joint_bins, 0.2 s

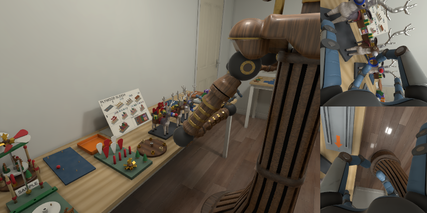R joints 106 77 -104 139 71 -90 -116, 364 -469 180, 0 1 -100, -87 49 1, 28, tips 0 -24 163, 144 0 160, -1 24 163, -146 0 158. L joints 28 36 -122 124 -52 -109 -68, 494 -76 199, 98 1 -19, 16 51 85, 26, tips 0 22 162, 134 0 168, 1 -23 163, -127 0 172. Torso joints 386. Base. Camera -140 1082 711, 58 -73 -35, -79 -62 -2

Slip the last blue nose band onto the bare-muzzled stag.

128 128 128 128 128 128 128 37 128 128 128 128 128 128 128 128 128 128 128 128 136 122 129 125 121 139 122 14 128 128 128 128 128 128 128 128 128 128 128 128 128 128 128 128
